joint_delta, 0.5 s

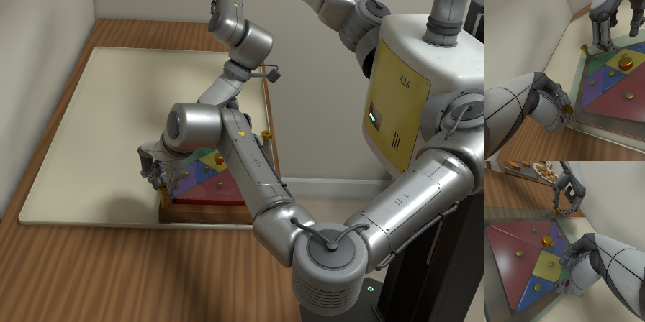R joints 102 73 -99 134 -113 54 -108, 454 -159 92, -9 -3 -100, 93 36 -9, 36, tips 14 24 134, 25 75 135, 7 77 135, -11 44 71. L joints 67 44 -59 116 69 -64 21, 602 4 92, 0 0 -100, -46 89 0, 16, tips 16 -35 133, 26 -68 135, 6 -67 134, -11 -45 63. Torso joints 627. Base. Camera 714 936 810, -23 -79 -57, -97 24 6

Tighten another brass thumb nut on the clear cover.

R494493494494504498495507t499499500i503510502m500505502r500500500 L537473529374781468049485t503467486i497517494m499515493r499498497 T499 B500500500
